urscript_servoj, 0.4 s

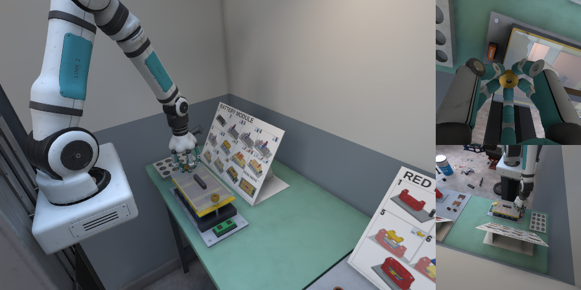R joints -28 21 133 0 26 153, 393 176 124, 0 0 -100, -58 -81 0, 29, tips 0 -22 147, 21 -8 148, 13 19 147, -13 18 147, -21 -5 146. Torso joints 801. Base. Camera 161 -600 656, 38 78 -49, 87 -48 -10
servoj([-0.4839, 0.3714, 2.3207, 0.0038, 0.4493, 2.6721])
rq_move(209)
set_thumb([0.000, -0.022, 0.147])
set_index([0.021, -0.008, 0.148])
set_middle([0.013, 0.019, 0.147])
set_ring([-0.013, 0.018, 0.147])
set_little([-0.021, -0.005, 0.146])
set_torso([0.801])
set_base([0.000, 0.000, 0.0000])

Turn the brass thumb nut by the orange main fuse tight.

servoj([-0.4831, 0.3690, 2.3230, 0.0072, 0.4481, 1.8307])
rq_move(193)
set_thumb([0.000, -0.027, 0.147])
set_index([0.026, -0.009, 0.147])
set_middle([0.016, 0.022, 0.147])
set_ring([-0.017, 0.023, 0.146])
set_little([-0.026, -0.007, 0.146])
set_base([0.000, 0.000, -0.0001])
